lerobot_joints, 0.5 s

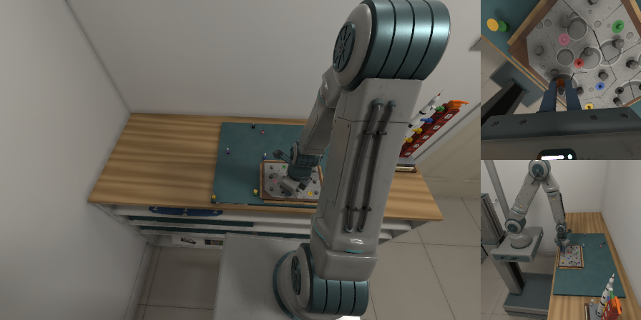R joints -2 29 0 143 1 9 -54, 365 12 58, 0 0 -100, 82 -57 0, 14. Torso joints 535. Base. Camera -5 157 756, 57 6 -82, 10 -99 0
{"j1.pos": -2.5, "j2.pos": 28.5, "j3.pos": -0.2, "j4.pos": 142.7, "j5.pos": 1.4, "j6.pos": 8.9, "j7.pos": -54.3, "grip.pos": 12, "t1.pos": 535.5, "forward.pos": 0.0, "left.pos": 0.0, "turn_left.pos": 0.0}

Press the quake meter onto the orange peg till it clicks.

{"j1.pos": -2.4, "j2.pos": 30.1, "j3.pos": -0.1, "j4.pos": 142.5, "j5.pos": 1.3, "j6.pos": 7.5, "j7.pos": -54.2, "grip.pos": 0, "t1.pos": 534.9, "forward.pos": 0.0, "left.pos": 0.0, "turn_left.pos": 0.0}
